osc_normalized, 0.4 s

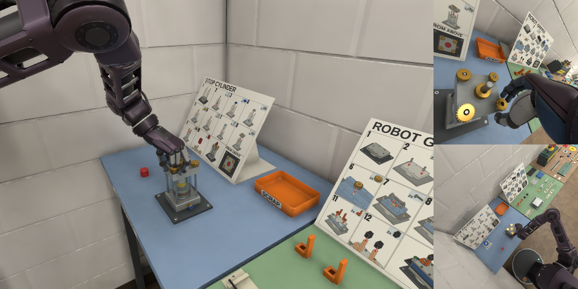R 470 -160 994, 0 0 -100, 73 -68 0, 28, tips 11 20 104, 20 60 105, 5 60 106, -8 34 55, -18 33 51. Base. Camera 279 -690 1328, 47 77 -44, 85 -52 -1

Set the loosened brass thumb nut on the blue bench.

[0.006, 0.003, -0.002, 0.000, 0.000, 0.000, 0.30, 0.000, 0.000, 0.000, 0.000, 0.000, 0.000, 0.000, 0.000, 0.000, 0.000, 0.000, 0.000, 0.000, 0.000, 0.000, 0.000, 0.000, 0.000]
